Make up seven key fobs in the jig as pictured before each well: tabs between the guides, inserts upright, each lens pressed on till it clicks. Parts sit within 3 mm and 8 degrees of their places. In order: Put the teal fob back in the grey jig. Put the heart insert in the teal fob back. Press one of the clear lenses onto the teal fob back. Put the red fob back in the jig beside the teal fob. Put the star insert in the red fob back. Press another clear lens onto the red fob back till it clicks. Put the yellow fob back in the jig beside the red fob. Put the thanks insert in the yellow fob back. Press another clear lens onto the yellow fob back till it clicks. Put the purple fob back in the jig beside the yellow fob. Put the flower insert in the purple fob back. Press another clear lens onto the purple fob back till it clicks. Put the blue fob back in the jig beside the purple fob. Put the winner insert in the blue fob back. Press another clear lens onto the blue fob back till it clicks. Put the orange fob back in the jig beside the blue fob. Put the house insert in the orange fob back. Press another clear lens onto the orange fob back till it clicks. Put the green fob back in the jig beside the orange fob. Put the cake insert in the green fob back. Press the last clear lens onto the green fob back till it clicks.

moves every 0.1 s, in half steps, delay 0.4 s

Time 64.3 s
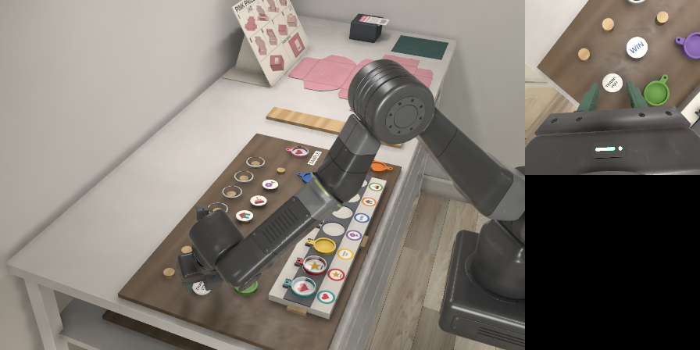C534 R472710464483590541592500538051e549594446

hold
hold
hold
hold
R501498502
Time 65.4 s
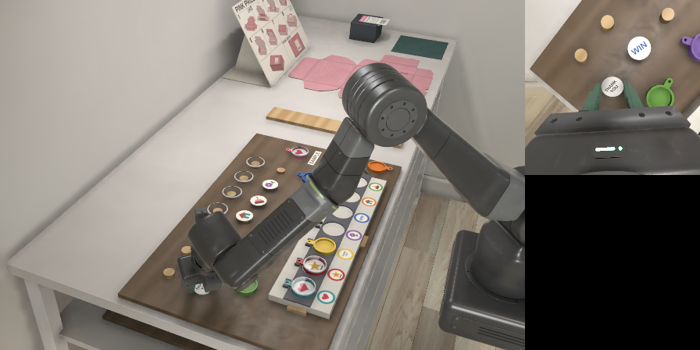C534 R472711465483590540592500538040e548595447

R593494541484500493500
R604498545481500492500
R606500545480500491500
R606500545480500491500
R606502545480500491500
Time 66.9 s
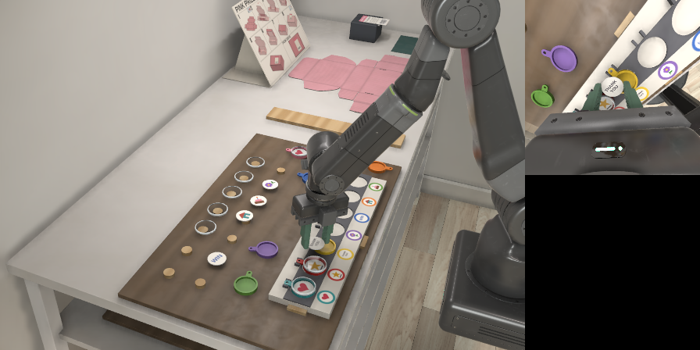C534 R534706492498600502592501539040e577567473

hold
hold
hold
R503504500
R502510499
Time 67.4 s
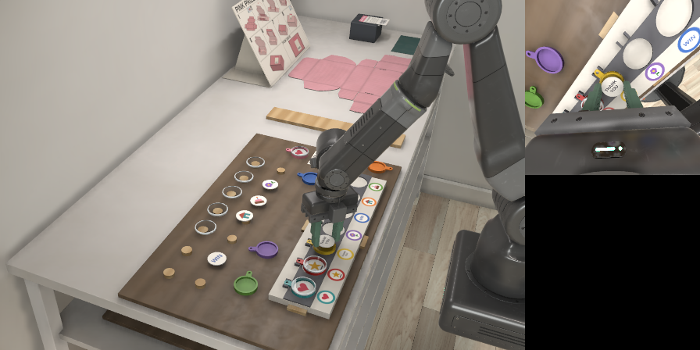C534 R537706494500600500592500539040e578566474

R500512500
R500508500
R503504500500498500500
hold
hold
hold
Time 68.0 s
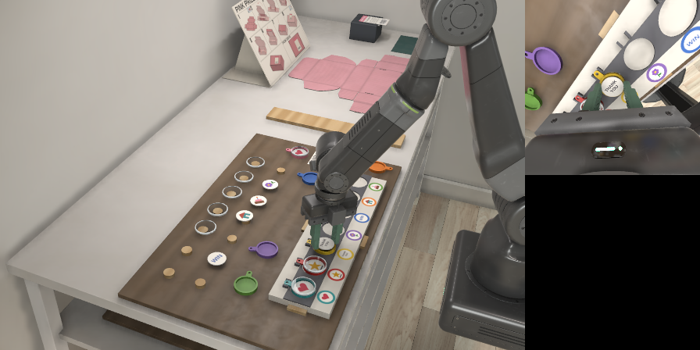C534 R537708494500600500592500539040e576567475

R500498500500500500510
R500498500500500500507
hold
R503500500
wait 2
R502492499
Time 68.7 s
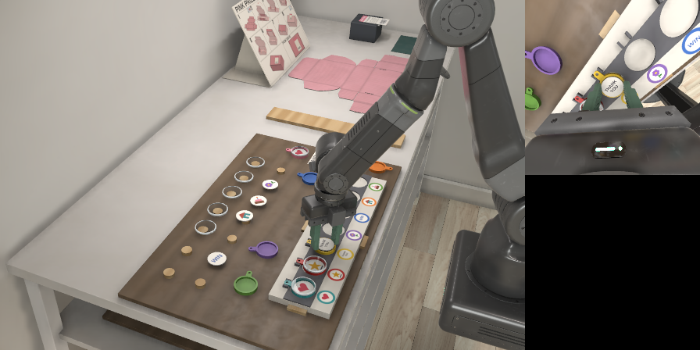C534 R537708494500600500592500540040e576567475

R502482499
R493478504500498500514
R477480506500492500500
R450486512500482500500
R424494521500474500500
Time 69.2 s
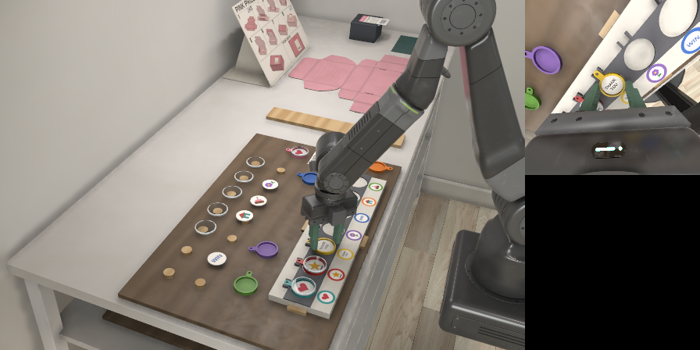C534 R537707494500600500592500540047e576567474

R405498526500470500500
R398500527500468500500
R398498527500468500500
R398498527500468500500
R398500527500468503500
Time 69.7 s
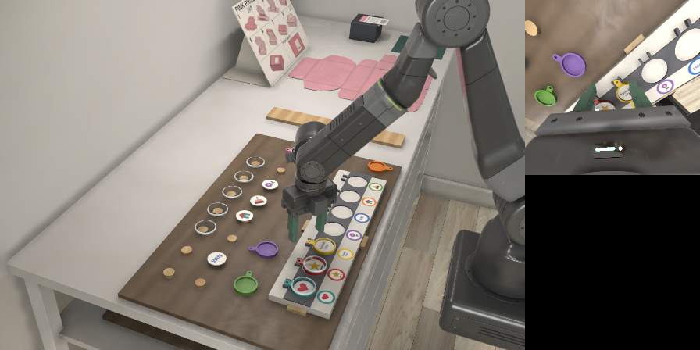C534 R524704497500600500585500553061e575568476

R398502527500468503500
R401504527501468502500
R401510527500470500500
R411512524500470500500
R428512520501472502500
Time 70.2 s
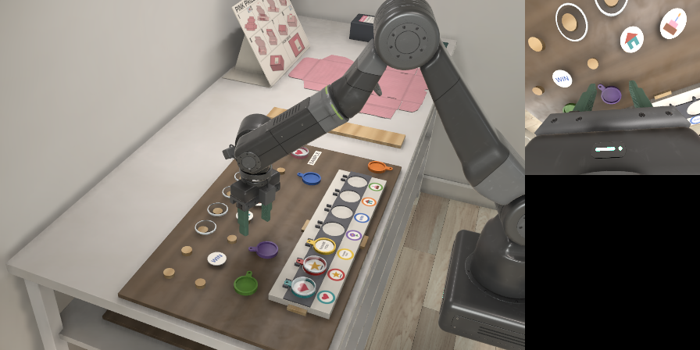C534 R493704505500600500563500578061e556582480

R450508512500480503500
R474504506500488503500
R490500503
R498498501
R501498502500500500500
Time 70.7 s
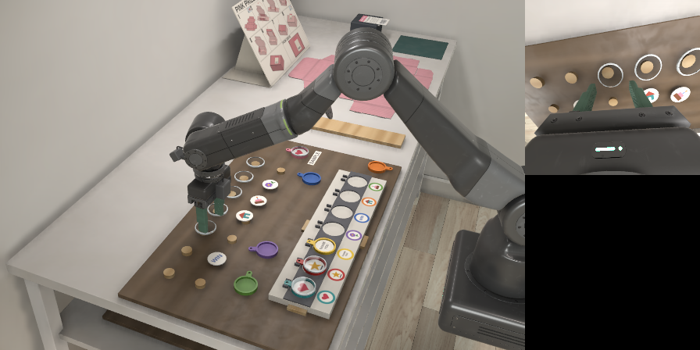C534 R472707510500600500542500591061e545595483

hold
hold
hold
R504502499
R504510499
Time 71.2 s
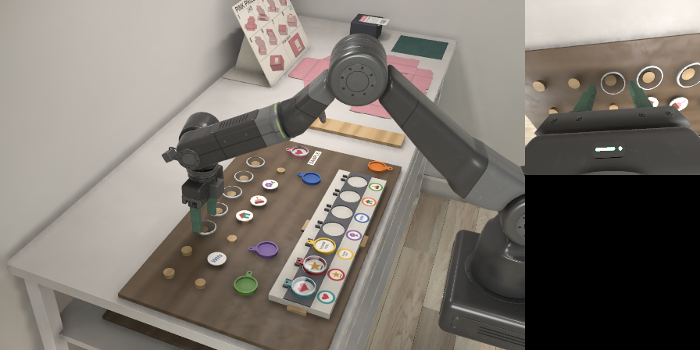C534 R469707510500600500538500592061e543598483

R503514500
R503514500
R503512500
R503508500
R503502500500500500477
hold
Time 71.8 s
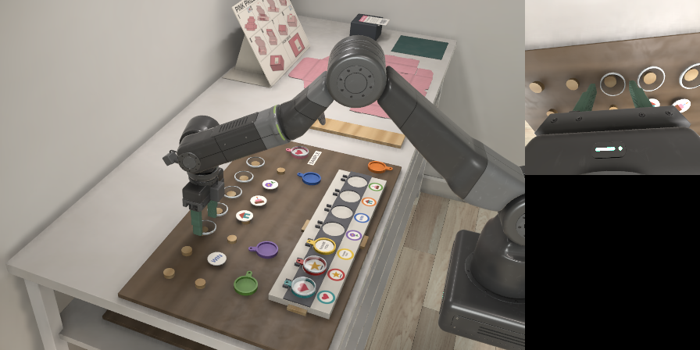C534 R469710510500600500538500592061e542600483

hold
hold
hold
hold
hold
hold
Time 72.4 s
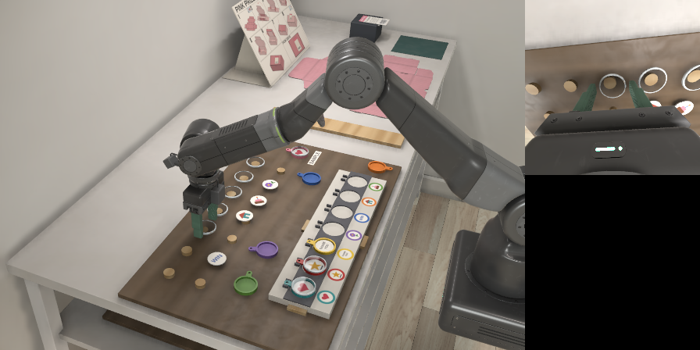C534 R470711510500600500538500592061e542600483

R500492500
R500482500
R509470498
R522458495
R547462488
R577478481
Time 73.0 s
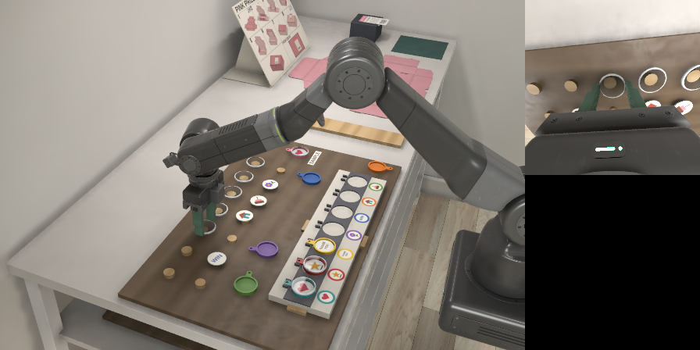C534 R469710510500600500538500592048e542600483

R596492476
R605496474
R607500472
R608500471
R607498472
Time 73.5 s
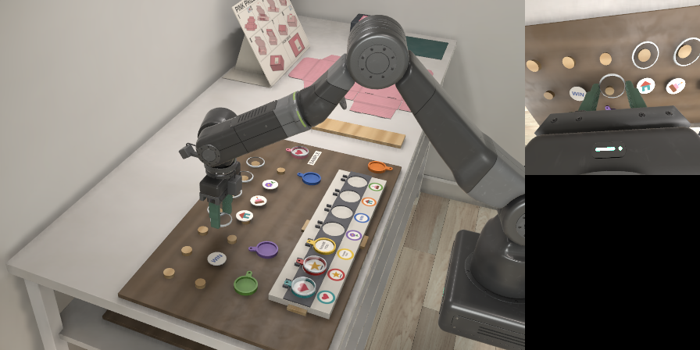C534 R485703507499600500538500592048e553586481

R607498472
R607502472
R605504474
R595506477
R579506480
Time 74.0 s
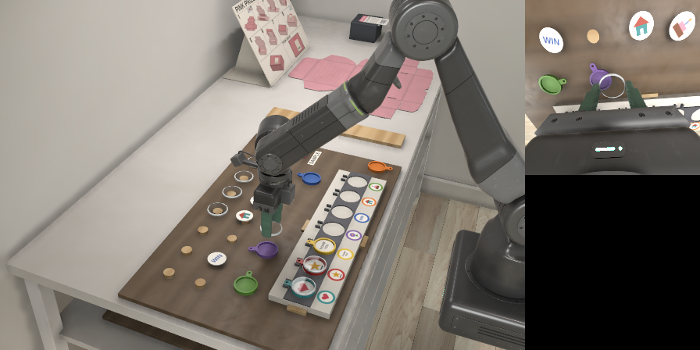C534 R510703500499600500538500592048e565575478

R555504486
R531502493
R513500497
hold
hold
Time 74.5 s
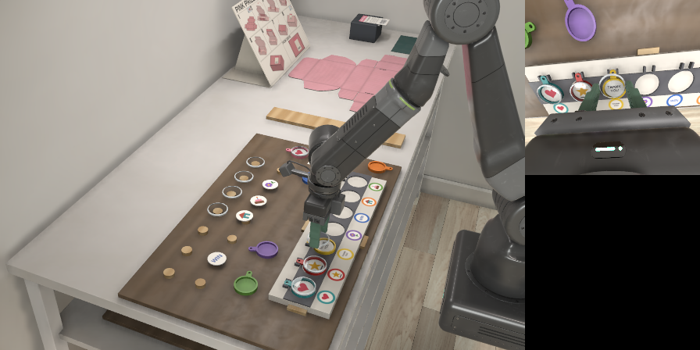C534 R536705494499600500538500592048e579566474

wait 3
R501504502
R501508502
R503510500
R503510500
R500508500
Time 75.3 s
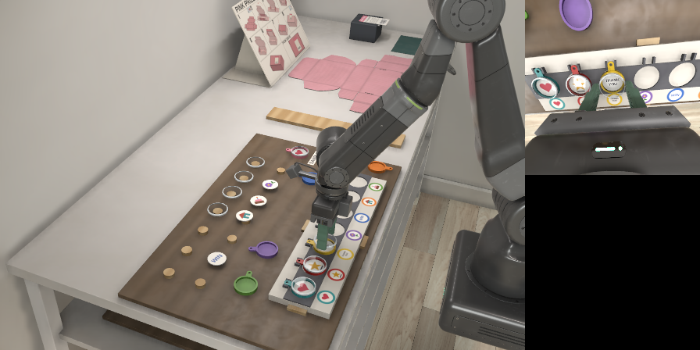C534 R538705493500600500538500592048e579566474

R500506500
R502508499
R503510500
R503514500
R503518500
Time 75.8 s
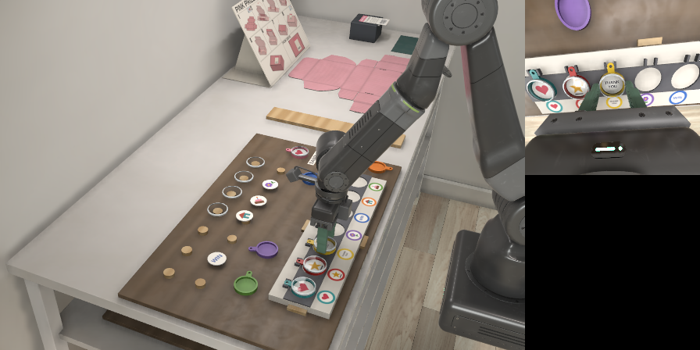C534 R537708494500600500538500592048e576567475

R503518500
hold
R503518500
hold
R503516500
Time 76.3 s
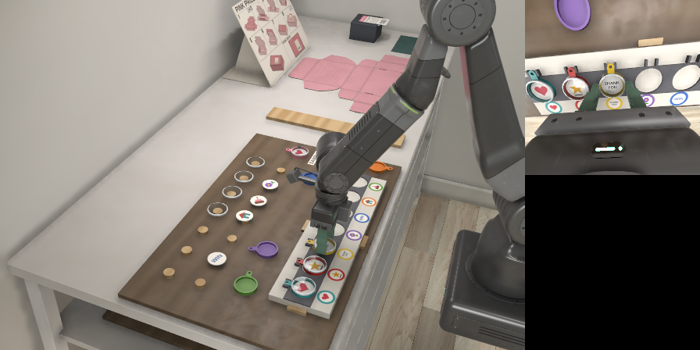C534 R537708494499600500538500592048e576567475

R503508500
R503500500499500498510
R503498500500500500508
hold
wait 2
R502490499
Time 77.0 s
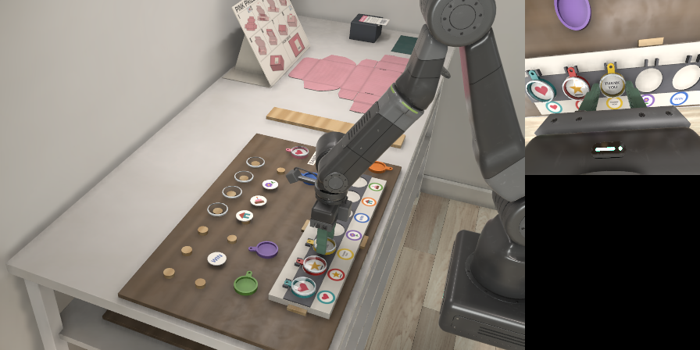C534 R537708494500600500538500592048e576567475

R500480500500500500506
R487478500500496500500
R468484503500490500500
R440492502500482500500
R414498503500474500500
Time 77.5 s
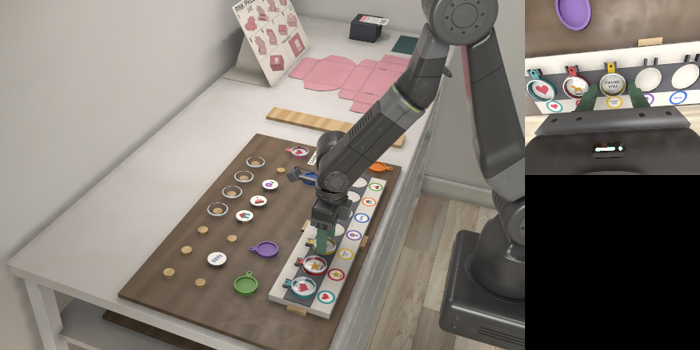C534 R537706494500600500538500592056e578566474

R404502503500470500500
R407504503500472500500
R422510502500476500500
R442516501500478500500
R464514501500486503500
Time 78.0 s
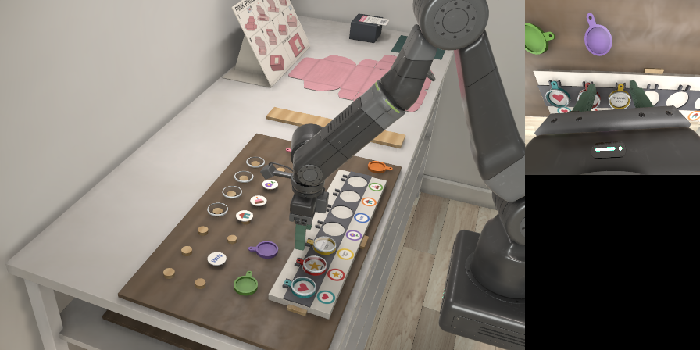C534 R520704494500600500520500598062e571571474

R484508500500494503500
R496504501
hold
R501498502500500500500
R503498500
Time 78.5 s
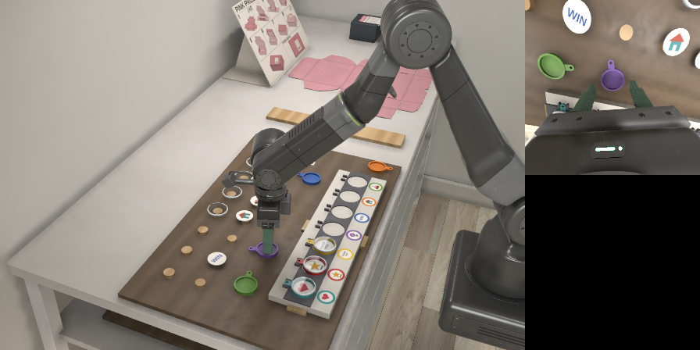C534 R506707494500600500504500600062e562577475

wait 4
R503498500
R504498502
hold
hold
hold
R500504500
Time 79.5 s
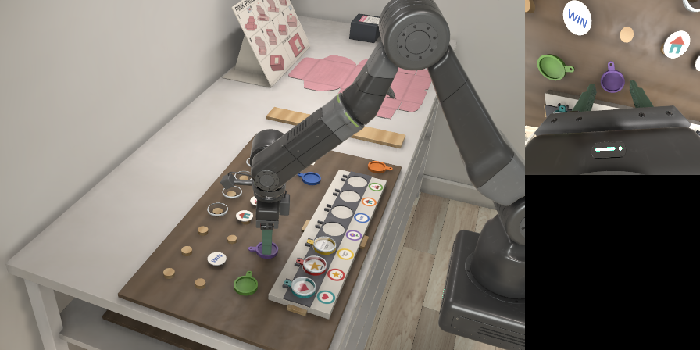C534 R506708494500600500504500600062e561577475

R500514500
R500522500
R503524500
R503518500
R503510500
R500502500501500502482
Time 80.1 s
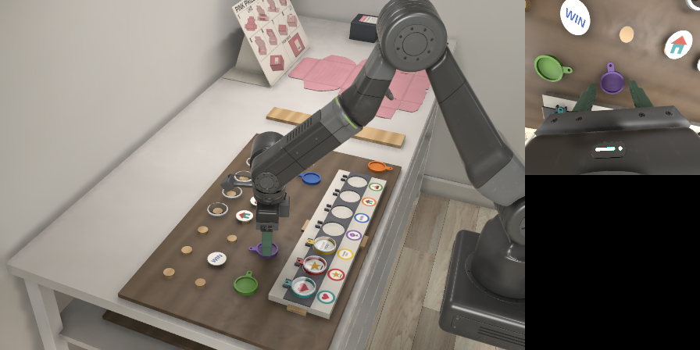C534 R505710494500600500504500600062e560578475

hold
R503498500500500500500
hold
hold
hold
